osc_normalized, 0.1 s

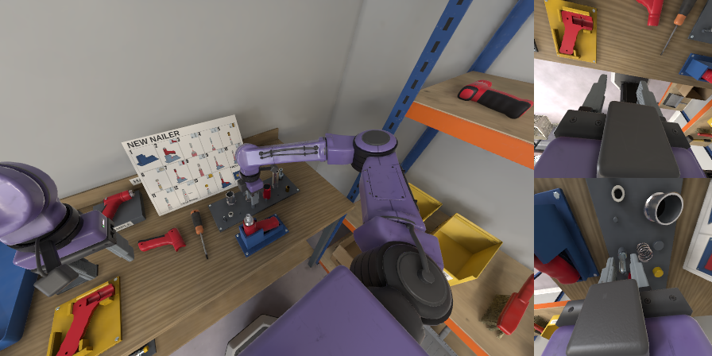R 502 -241 65, 0 0 -100, 100 -4 0, 27. L 399 142 252, 2 1 -100, -6 -100 -1, 56. Base. Head -34 46. Camera 117 -46 623, 57 -39 -72, -57 -82 0

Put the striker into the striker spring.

[-0.004, 0.002, 0.004, 0.000, 0.000, 0.000, 1.00, 0.000, 0.000, 0.000, 0.000, 0.000, 0.000, -0.18, 0.000, 0.000, 0.000, 0.000, 0.000]
